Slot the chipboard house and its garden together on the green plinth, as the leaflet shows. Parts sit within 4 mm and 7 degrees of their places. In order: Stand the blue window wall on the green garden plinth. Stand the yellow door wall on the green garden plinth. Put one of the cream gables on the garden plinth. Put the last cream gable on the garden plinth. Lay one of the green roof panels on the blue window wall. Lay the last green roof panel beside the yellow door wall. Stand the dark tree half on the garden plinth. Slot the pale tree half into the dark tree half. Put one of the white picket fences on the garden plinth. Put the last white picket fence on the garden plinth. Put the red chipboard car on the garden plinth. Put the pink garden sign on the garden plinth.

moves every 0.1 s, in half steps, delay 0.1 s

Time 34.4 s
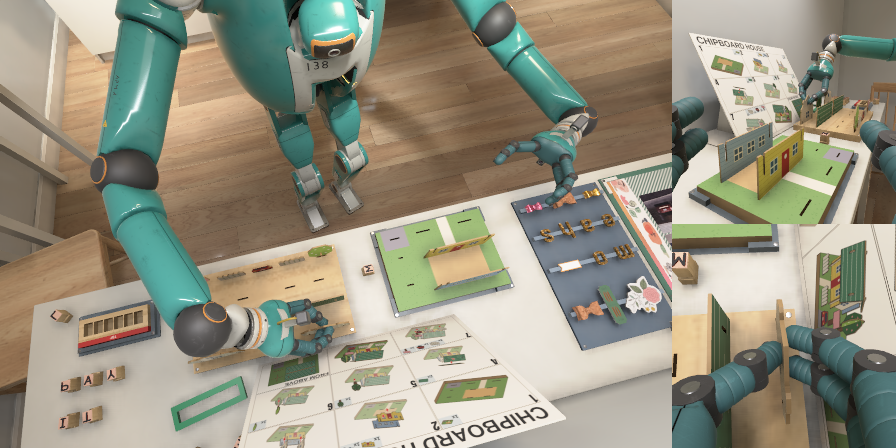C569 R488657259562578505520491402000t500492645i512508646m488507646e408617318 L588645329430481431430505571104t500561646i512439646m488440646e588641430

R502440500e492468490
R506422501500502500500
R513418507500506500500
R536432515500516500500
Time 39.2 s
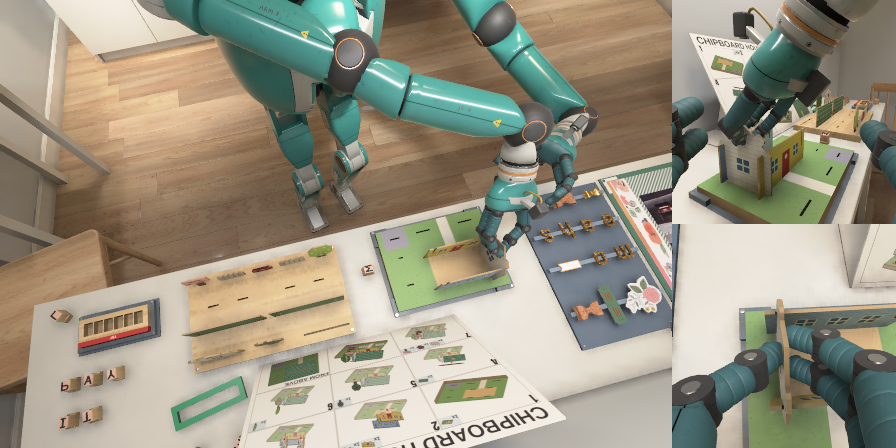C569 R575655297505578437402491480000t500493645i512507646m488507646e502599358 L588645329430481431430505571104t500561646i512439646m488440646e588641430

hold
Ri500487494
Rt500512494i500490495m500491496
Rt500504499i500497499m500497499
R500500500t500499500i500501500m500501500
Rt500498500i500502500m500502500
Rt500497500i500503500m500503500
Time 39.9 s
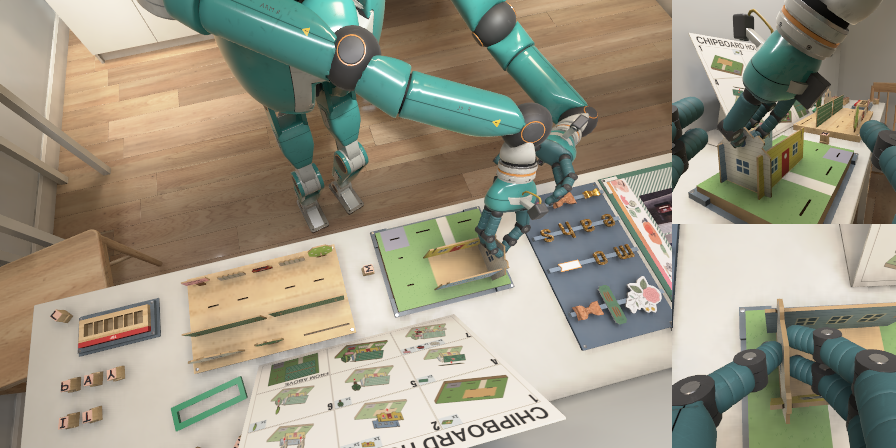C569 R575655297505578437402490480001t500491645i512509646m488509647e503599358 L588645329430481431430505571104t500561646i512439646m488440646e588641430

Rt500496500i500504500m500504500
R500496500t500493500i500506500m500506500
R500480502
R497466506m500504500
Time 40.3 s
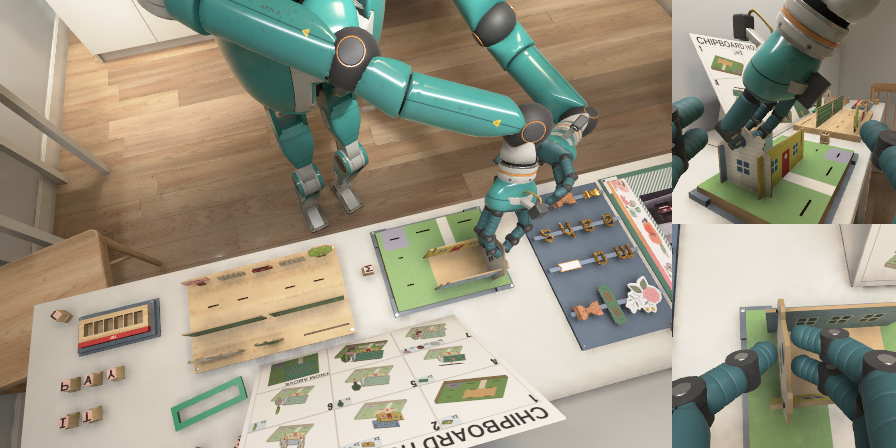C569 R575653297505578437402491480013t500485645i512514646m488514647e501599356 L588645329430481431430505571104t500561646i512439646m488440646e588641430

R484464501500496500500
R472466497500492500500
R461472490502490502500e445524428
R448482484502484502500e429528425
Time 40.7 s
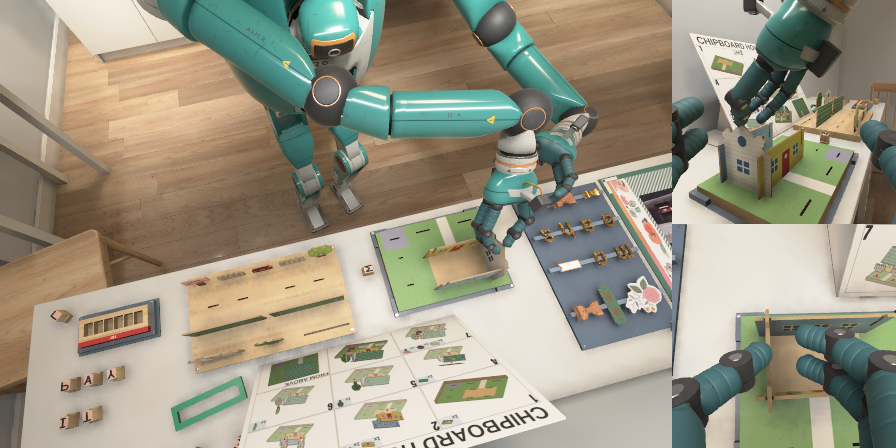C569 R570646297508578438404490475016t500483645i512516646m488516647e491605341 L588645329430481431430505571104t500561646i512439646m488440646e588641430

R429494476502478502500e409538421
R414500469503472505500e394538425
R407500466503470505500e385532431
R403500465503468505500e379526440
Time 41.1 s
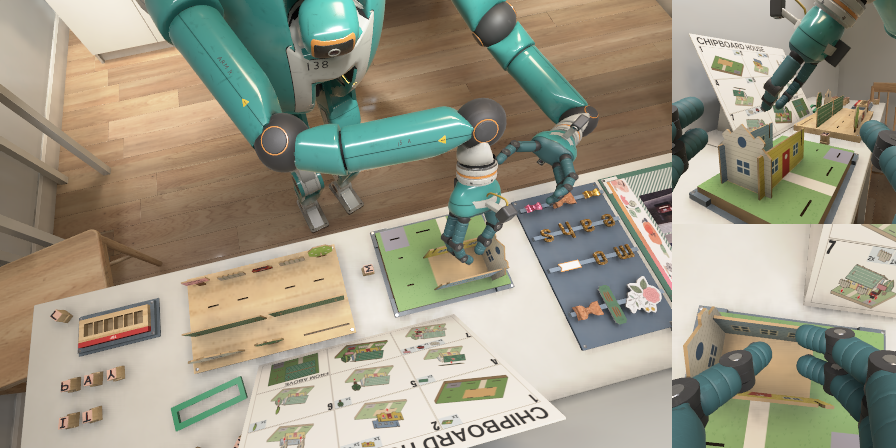C569 R555645291516579441409488459016t500483645i512516646m488516647e475611328 L588645329430481431430505571104t500561646i512439646m488440646e588641430

R401498463503468505500e379516450
R401498463503468505500e379508462
R401500463503468505500e379502471
R401500463503468505500e382494479
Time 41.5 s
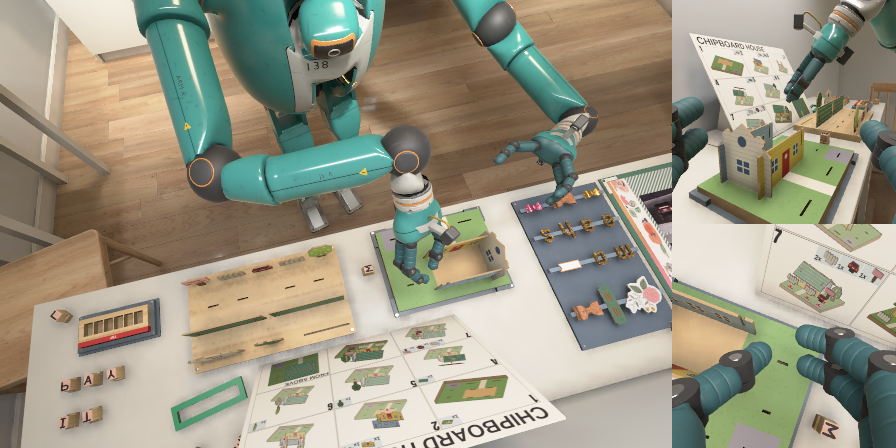C569 R533645283527581448422486439016t500483645i512516646m488516647e448616317 L588645329430481431430505571104t500561646i512439646m488440646e588641430

R401502463505468505500e384490488
R401498463503468505500e389484497
R399500462503468505500e393480504
R400500460503468505500e398474509
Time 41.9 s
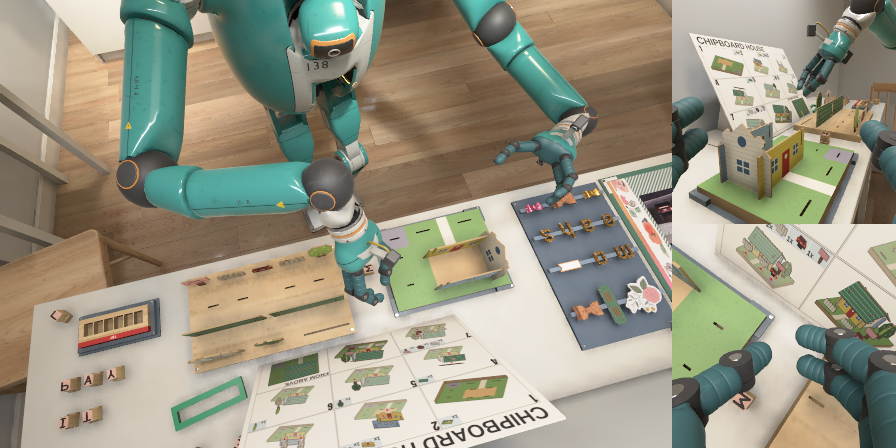C569 R511645275535583457440485421016t500483645i512516646m488516647e421614314 L588645329430481431430505571104t500561646i512439646m488440646e588641430

R402500461503468505500
R402500461503468505500
R402500461503468507500
R400502460503468507500
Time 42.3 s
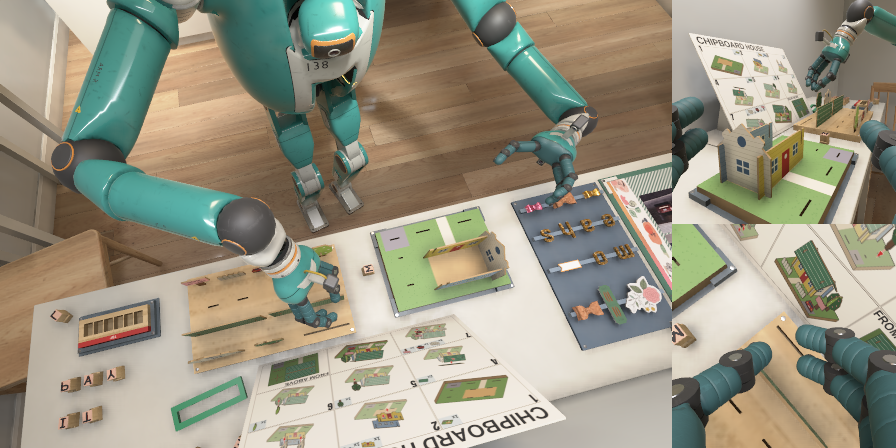C569 R487645265541586470465485408016t500483645i512516646m488516647e397606318 L588645329430481431430505571104t500561646i512439646m488440646e588641430

R400502460503468505500
R402500461501468504500
R402500461501468506500
R402500461503468507500
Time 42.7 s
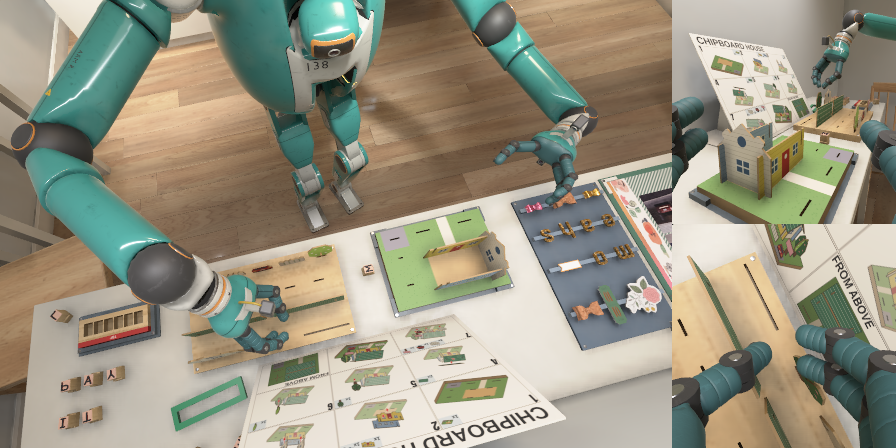C569 R465646257544588482488486402016t500483645i512516646m488516647e387602321 L588645329430481431430505571104t500561646i512439646m488440646e588641430

R402500461503468505500
R403502463503468505500
R405504463503468507500
R421512468501472506500
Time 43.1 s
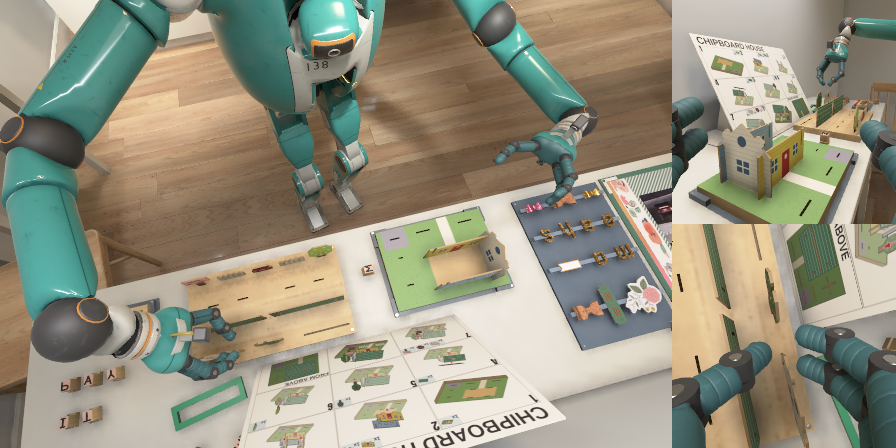C569 R446646250544590494510489401016t500483645i512516646m488516647e387600321 L588645329430481431430505571104t500561646i512439646m488440646e588641430

R443530477499480504500
R468542488499490504500
R487542495
R496536499
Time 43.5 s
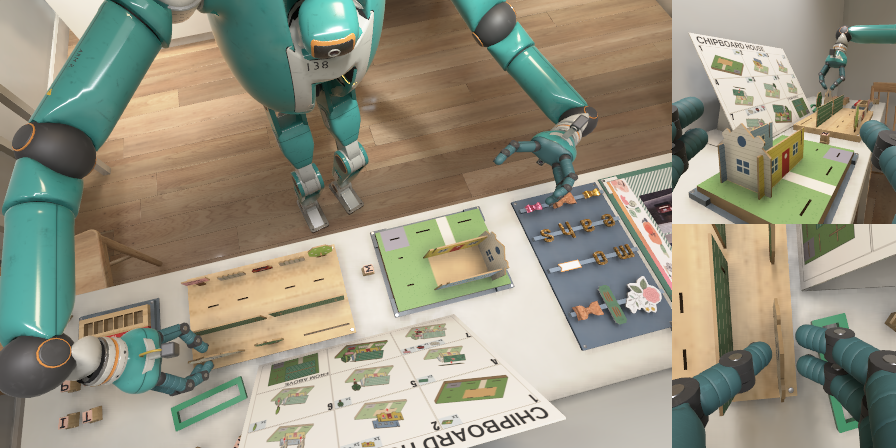C569 R435652246542591500522490403016t500483645i512516646m488516647e392601319 L588645329430482431430505571104t500561646i512439646m488440646e588641430

R500530500500500500500
R500520500
R500510500
hold
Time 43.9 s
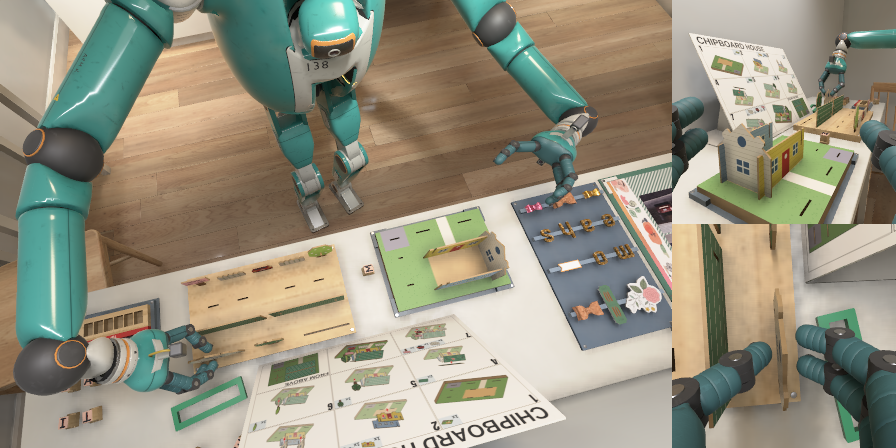C569 R435658246542591500522490403016t500483645i512516646m488516647e393604319 L588645329430481431430505571104t500561646i512439646m488440646e588641430

hold
R502502500t500504500i500496500m500496500
R502504502t500505500m500495500
R502504502t500505500i500495500m500495500
Rt500505500i500495500m500495500
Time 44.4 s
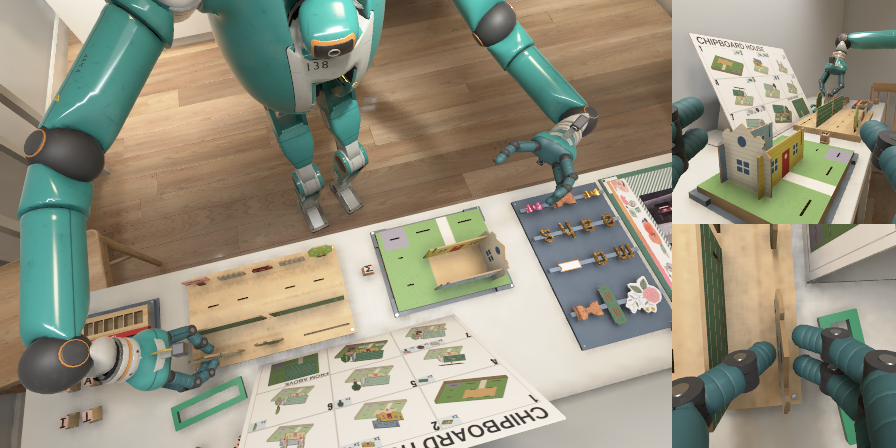C569 R435659246542591500522490403009t500487645i512513646m488513647e393604319 L588645329430481431430505571104t500561646i512439646m488440646e588641430

Rt500505500i500495500m500495500
Rt500505500i500495500m500495500
Rt500505500i500495500m500495500
R500496500t500503499i500497499m500497499
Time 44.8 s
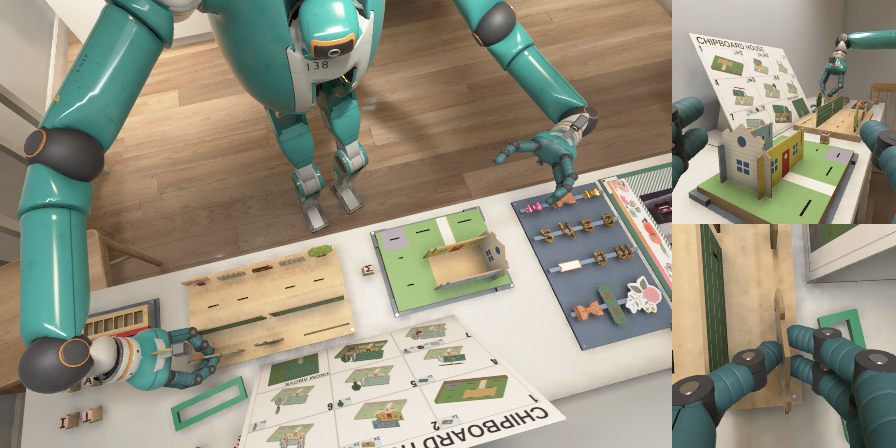C569 R435659246542591500522490403000t500491646i512508647m488508647e393604319 L588645329430481431430505571104t500561646i512439646m488440646e588641430

R500486500t500510495i500493496m500493496
R500474500t500516491i500488494m500488494
R500458500t500516491i500488494m500488494
R500442498t500516491i500487494m500487494
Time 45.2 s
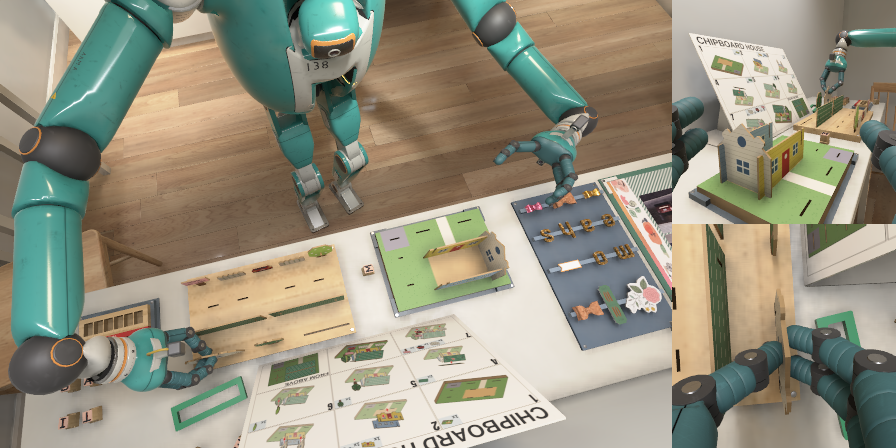C569 R435653246542591500522489403000t500493645i512508646m488507647e392602319 L588645329430481431430505571104t500561646i512439646m488440646e588641430

R500424498
R504414501
R519414508500506500500
R538426515500516500500
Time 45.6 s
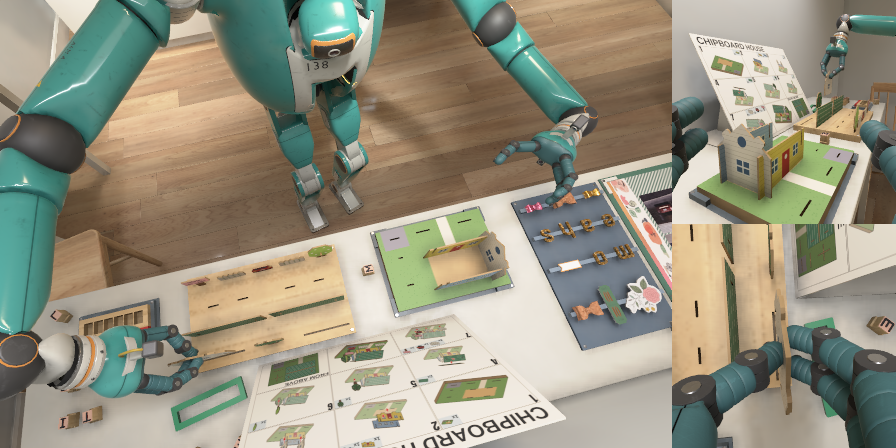C569 R436638246542591499521489403000t500493645i512508646m488507646e391596318 L588645329430481431430505571104t500561646i512439646m488440646e588641430

R563454524502526500500
R579486532502532500500e486498508
R587502535500534498500
R589502536500536498500
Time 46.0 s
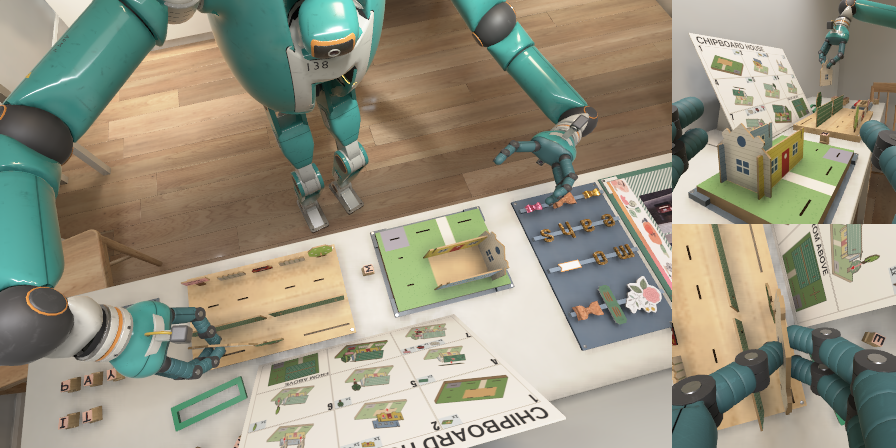C569 R450630252540591491501490401000t500493645i512508646m488507646e388593319 L588645329430481431430505571104t500561646i512439646m488440646e588641430

R589502536500536500500
R591504536502536500500
R589504536502536498500
R589504536500536498500
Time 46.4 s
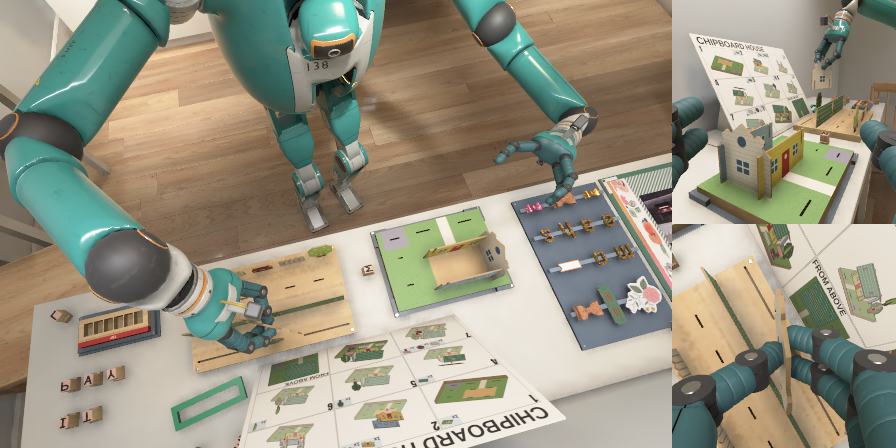C569 R473631261536591479471490405000t500493645i512508646m488507646e394596317 L588645329430481431430505571104t500561646i512439646m488440646e588641430

R587504535500536498500
R587504535500536500500
R589504536500536500500
R591504536502536500500
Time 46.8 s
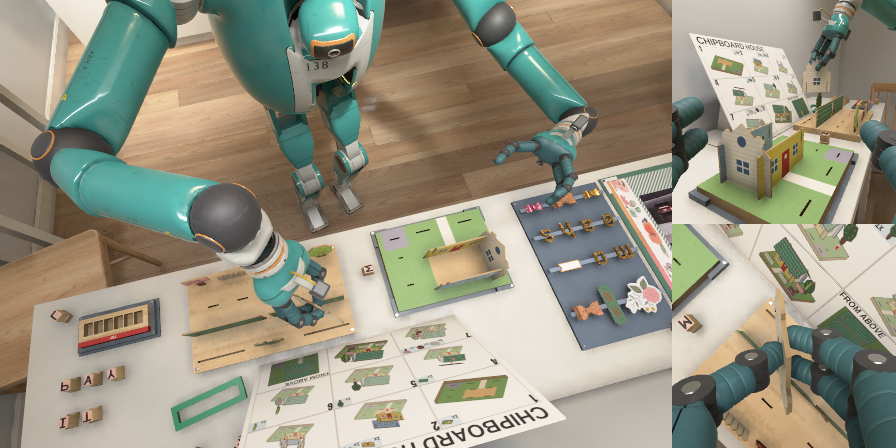C569 R492631268529591470447489416000t500493645i512508646m488507646e407599312 L588645329430481431430505571104t500561646i512439646m488440646e588641430

R589504536502536500500
R589502534500536500500e594500488
R589502534500536500500
R589502534500536500500
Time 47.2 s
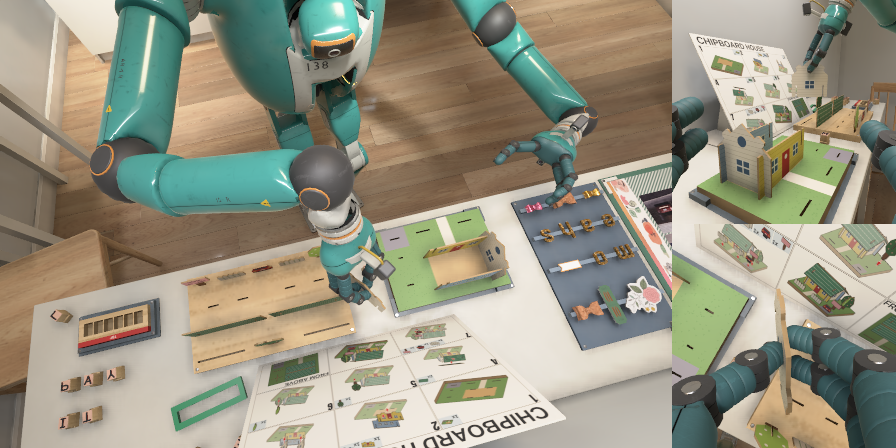C569 R511632276520591463426490434000t500493645i512508646m488507646e428600310 L588645329430481431430505571104t500561646i512439646m488440646e588641430

R589506535500536500500
R587504535500534500500
R589504534500534500500
R589504534500536500500
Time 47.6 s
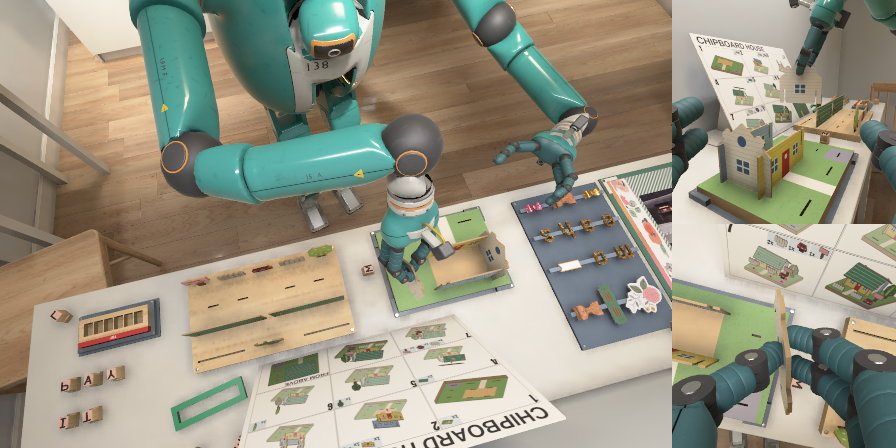C569 R531633283510591459411490456000t500493645i512508646m488507646e453600313 L588645329430481431430505571104t500561646i512439646m488440646e588641430

R583506532500534500500e604482540
R574510529500530500500e592480542
R549514520498520500500
R524520511498510500500
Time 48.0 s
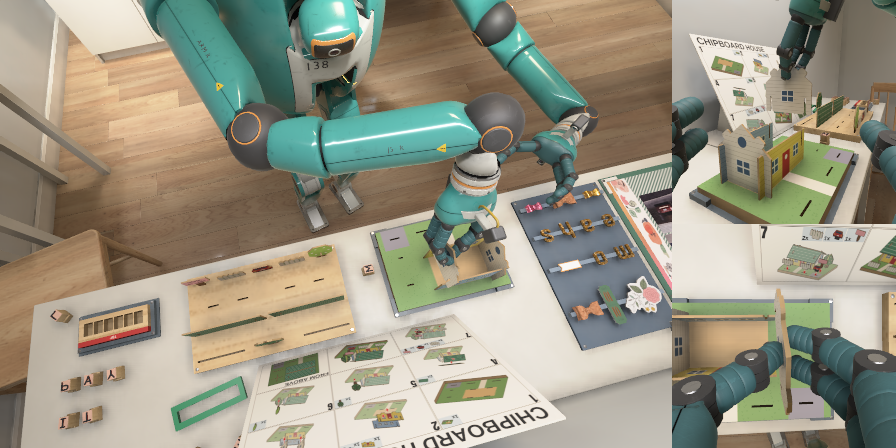C569 R546635289500591458403489476000t500493645i512508646m488507646e473597322 L588645329430481431430505571104t500561646i512439646m488440646e588641430

R510510502
hold
R500500500
hold
R498502500
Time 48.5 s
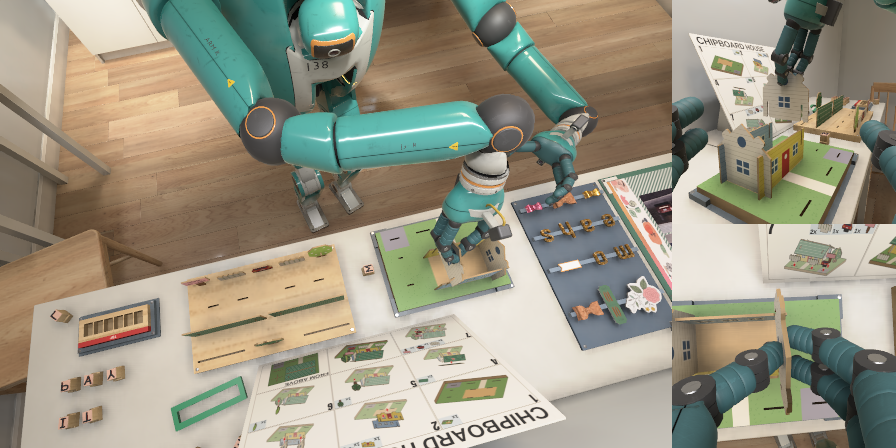C569 R547636290500591458403490478000t500493645i512508646m488507646e474597323 L588645329430481431430505571104t500561646i512439646m488440646e588641430

R498508500500502500500
R500516500
R500522500498502502500
R500524500
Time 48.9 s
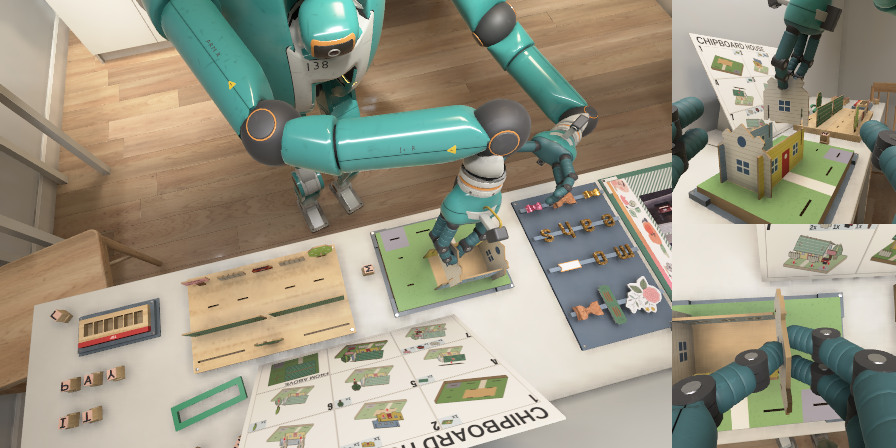C569 R547639289499590457403489479000t500493645i512508646m488507646e474599323 L588645329430481431430505571104t500561646i512439646m488440646e588641430

R502526500
R500528500
R500528500
R500528500
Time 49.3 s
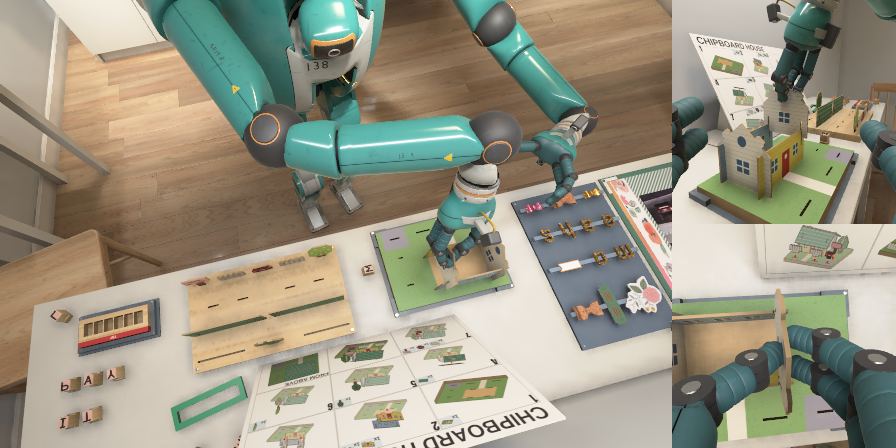C569 R547645289499590457403489479000t500493645i512508646m488507646e474602324 L588645329430481431430505571104t500561646i512439646m488440646e588641430

R500526500
R500528500
R500528500
R500528500
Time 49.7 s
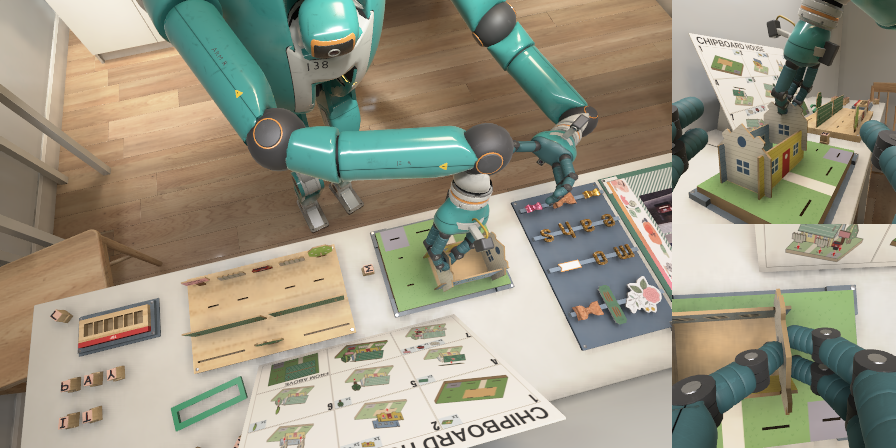C569 R547651289499590457403489479000t500493645i512508646m488507646e474605325 L588645329430481431430505571104t500561646i512439646m488440646e588641430

R500524500
R500520502
R500510500
hold
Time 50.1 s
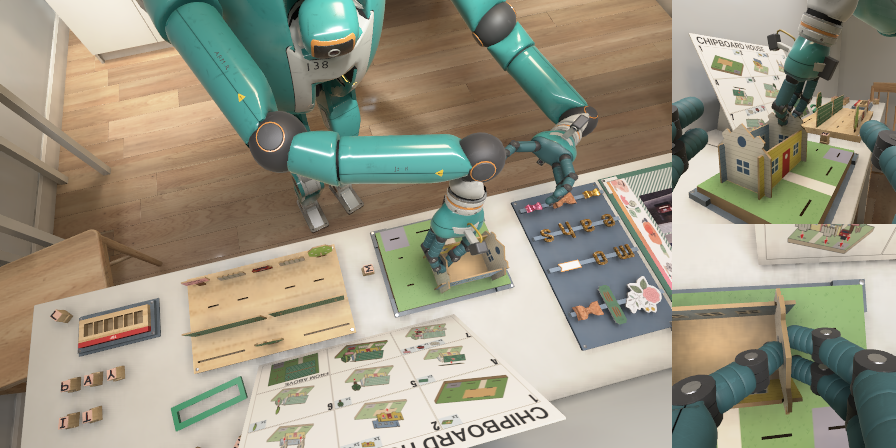C569 R547655289499590457403489479000t500493645i512508646m488507646e474607326 L588645329430481431430505571104t500561646i512439646m488440646e588641430

hold
R500500500t500511494i500489495m500489495
R500498500t500504499i500496499m500496499
Rt500499500i500501500m500501500
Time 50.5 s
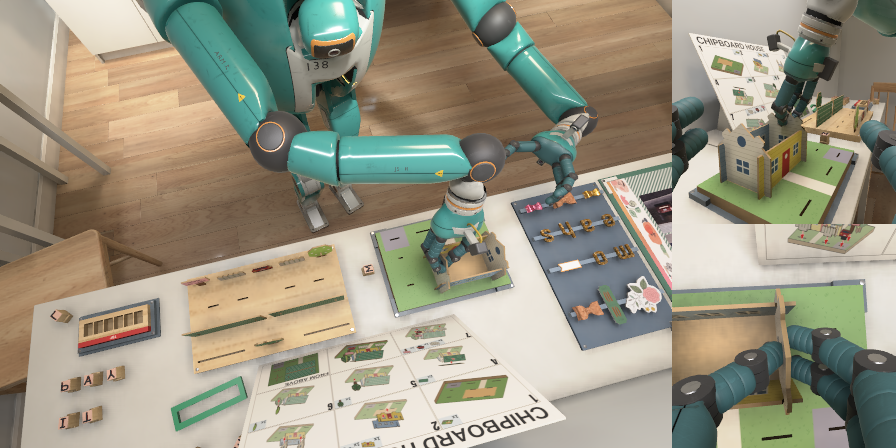C569 R547655289499590457403489479000t500492645i512508646m488507646e474607326 L588645329430481431430505571104t500561646i512439646m488440646e588641430

Rt500498500i500502500m500502500
Rt500497500i500504500m500504500
R500496500t500497500i500504500m500504500
R499482504t500493500i500506500m500506500
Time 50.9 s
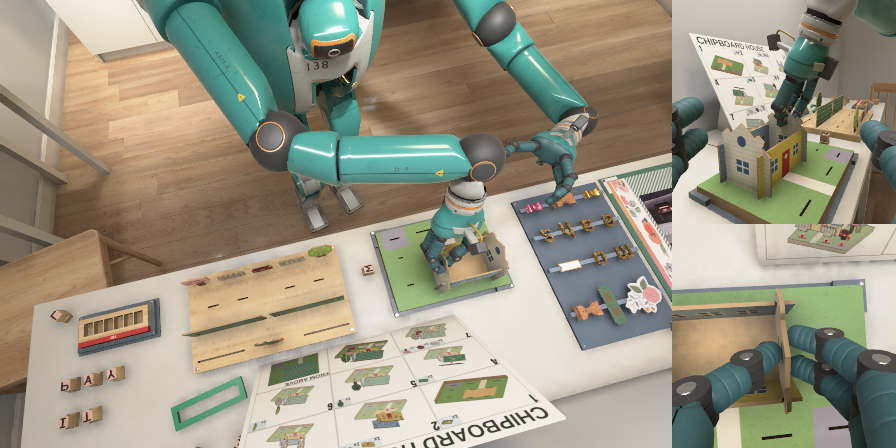C569 R547655289499590457403489479004t500489645i512511647m488510647e474607326 L588645329430481431430505571104t500561646i512439646m488440646e588641430

R495466505m500505500e494480489
R481456502500494500500
R462456499502486500500
R437474490502476500500
